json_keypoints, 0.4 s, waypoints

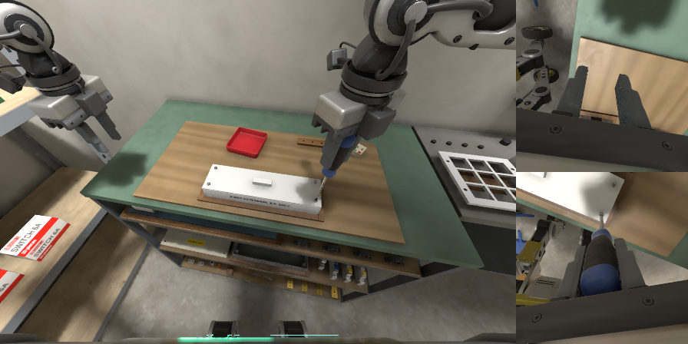R 352 -140 206, -1 -1 -100, 43 -90 0, 29. L 440 339 169, 0 0 -100, 98 -19 0, 33. Base. Head 0 50. Camera 116 0 450, 64 0 -77, 0 -100 0
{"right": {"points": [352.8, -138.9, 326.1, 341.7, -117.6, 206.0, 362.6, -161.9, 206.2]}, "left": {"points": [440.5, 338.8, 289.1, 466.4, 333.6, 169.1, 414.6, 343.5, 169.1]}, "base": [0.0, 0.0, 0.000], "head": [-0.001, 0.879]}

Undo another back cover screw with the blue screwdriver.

{"right": {"points": [350.8, -140.5, 329.7, 346.4, -131.7, 209.7, 355.4, -149.5, 209.7]}, "left": {"points": [440.6, 338.8, 288.8, 466.4, 333.6, 168.8, 414.6, 343.6, 168.8]}, "base": [-0.2, 0.0, 0.000], "head": [0.000, 0.878]}
